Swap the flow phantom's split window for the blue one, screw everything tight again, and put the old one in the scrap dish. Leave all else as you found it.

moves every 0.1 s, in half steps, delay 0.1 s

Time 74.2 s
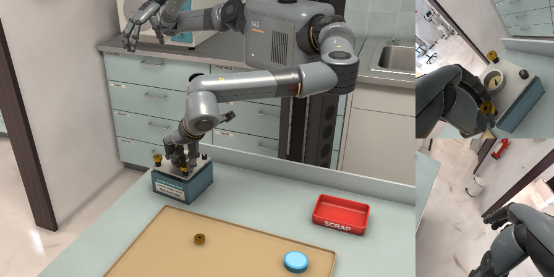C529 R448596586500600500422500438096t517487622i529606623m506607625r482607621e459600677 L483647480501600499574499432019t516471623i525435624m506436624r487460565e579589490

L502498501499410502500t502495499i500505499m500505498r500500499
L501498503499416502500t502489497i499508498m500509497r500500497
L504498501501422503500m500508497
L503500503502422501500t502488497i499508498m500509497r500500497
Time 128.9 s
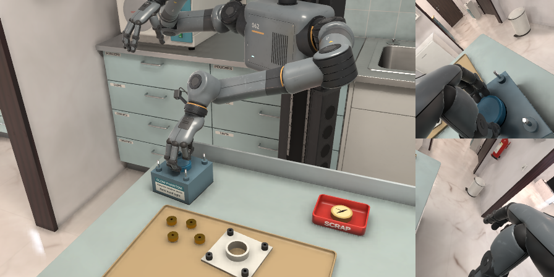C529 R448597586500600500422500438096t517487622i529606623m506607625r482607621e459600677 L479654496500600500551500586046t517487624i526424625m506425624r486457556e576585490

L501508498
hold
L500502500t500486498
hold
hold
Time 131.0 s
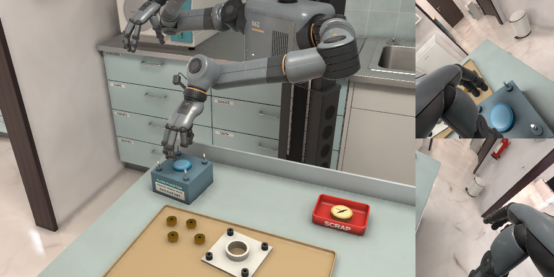C529 R448597586500600500422500438096t517487622i529606623m506607625r482607621e460599677 L479643496500600500551500586073t517498624i528409625m506408625r487460566e578580490

L521500459
L535500432
L546502411
L554502397500502500500e565488498
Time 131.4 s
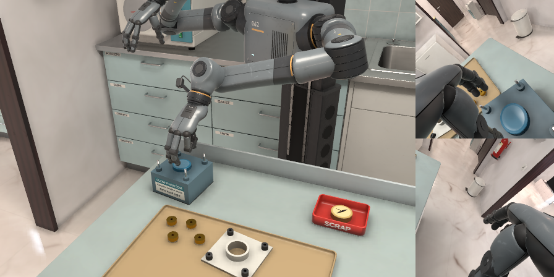C529 R448597587500600500422500438096t517487622i529606623m506607625r482607621e460599677 L484643485500600500551500586074t517498624i528408625m506408625r487460567e588579489

L556504391e562488501
L557514389e555496502
L556526391e546500503
L553540394e533506503
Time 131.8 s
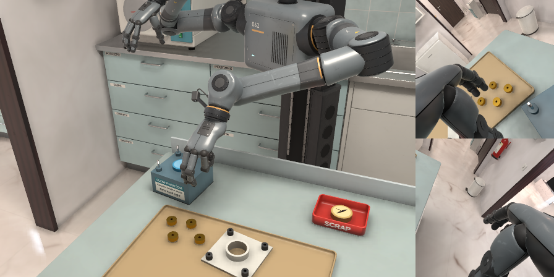C529 R448597586500600500422500438096t517487622i529606623m506607625r482607621e459600677 L495645464500600500552500586074t517498624i528408625m506408625r487460567e597578489

L551550398e525514501
L548552407e517518500
L545550413499500502500e511518500
L538542425e504516500
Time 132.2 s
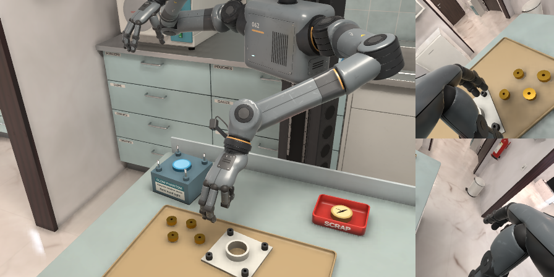C529 R448597586500600500422500438096t517487622i529606623m506607625r482607621e459600677 L507654442501600500552499585074t517498624i528408625m506408625r487460567e603580489

L533536438e496512499
L526526452e496512499
L518520464e498512499
L510512480e498508499
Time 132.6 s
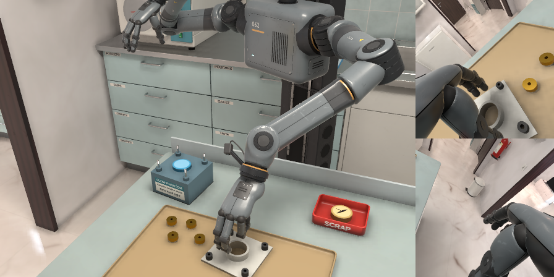C529 R448596586500600500422500438096t517487622i529606623m506607625r482607621e459600677 L514662428500600500552500585074t517498624i528408625m506408625r487460567e603583489

Le500502500
hold
hold
hold
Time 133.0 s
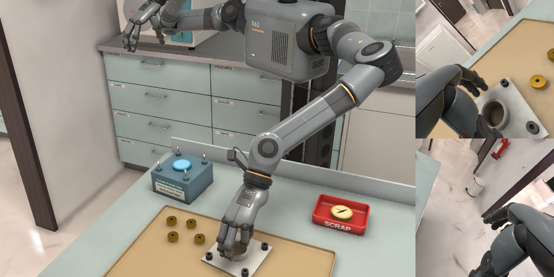C529 R448597586500600500422500438096t517487622i529606623m506607625r482607621e460599677 L515664426500600500552500585074t517498624i528408625m506408625r487460567e602584489

hold
L502512501500502500500t500499500i500501500m500501500
L502524501500504500500
L500528500
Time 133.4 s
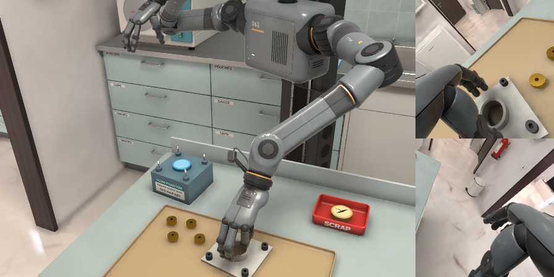C529 R448597586500600500422500438096t517487622i529606623m506607625r482607621e460599677 L516666426500600500553500585073t517498624i528409625m506408625r487460567e602585489

L500524500t500497500i500503500m500503500
Lt500492500i499509500m500508500
L500504500t500488500i499512500m500512500
Lt500488500i499512500m500512500
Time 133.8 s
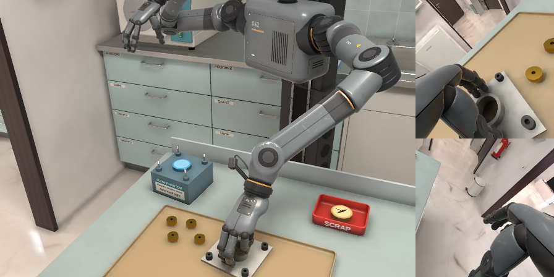C529 R448597586500600500422500438096t517487622i529606623m506607625r482607621e460599677 L515670426500600500554500584059t517491624i527417625m506416625r487460567e601587489

Lt500490500i500505500m500507500
Lt500503500i500505500m500505500
Lt500498500i500502500m500501500
Lt501491499i500506500m500504499r500500498
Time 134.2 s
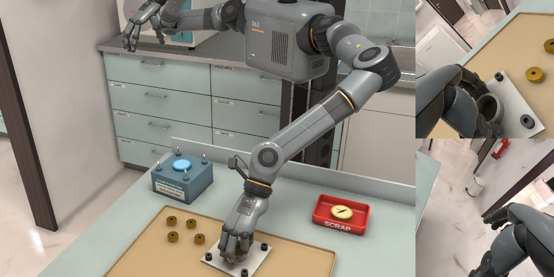C529 R448597586500600500422500438096t517487622i529606623m506607625r482607621e460599677 L515670426500600500554500584049t516488624i526422625m506423625r487460567e601587489

Lt502481497i500507499m500506498r500500497
Lt502481497i499508499
Lt501480497i499511498m500509498r500500497
L500500500500498500500m500510498r500500497
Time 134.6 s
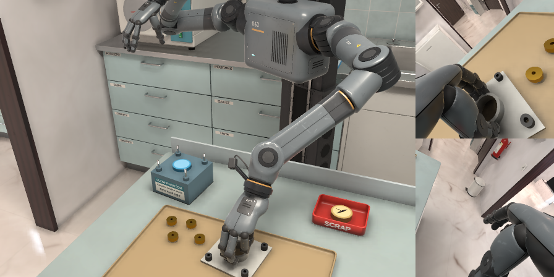C529 R448597586500600500422500438096t517487622i529606623m506607625r482607621e460599677 L515670426500600500554500584046t517485623i526422625m506423624r487460564e601587489

hold
Lr500500497
L502496501500502500500
L502486501
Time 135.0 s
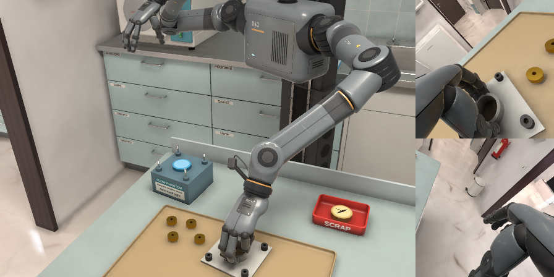C529 R448597586500600500422500438096t517487622i529606623m506607625r482607621e460599677 L515670426500600500553500585046t516486623i526423625m506424625r487460560e601587489

L499472502t502481497r500499498
L495454507
L491442518
L479438543r500499498
